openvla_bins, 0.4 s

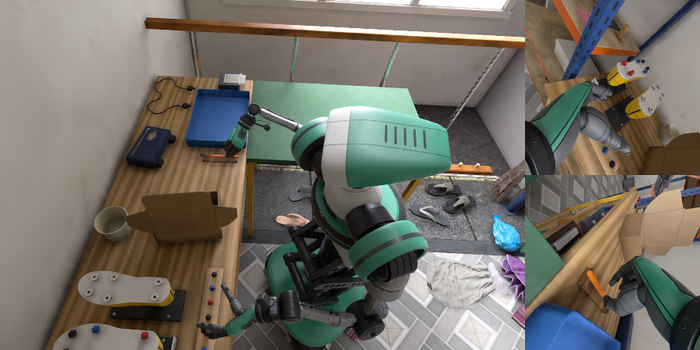R -156 -103 1394, -66 46 60, -1 79 -62, 11, tips 15 28 124, 16 65 124, 6 43 74, -10 40 66, -21 39 59. L -138 365 868, -78 -26 58, 50 -81 31, 96, tips 15 12 123, 21 -106 124, 4 -106 125, -13 -107 122, -28 -104 102. Base. Camera 1094, 3 -61 -79

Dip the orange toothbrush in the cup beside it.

125 137 139 128 127 126 48 127 117 131 127 140 131 128 128 129 128 128 129 128 128 129 128 128 128 128 128 128 255 128 128 128 128 128 128 128 128 128 128 128 128 128 128 128 128 128 128
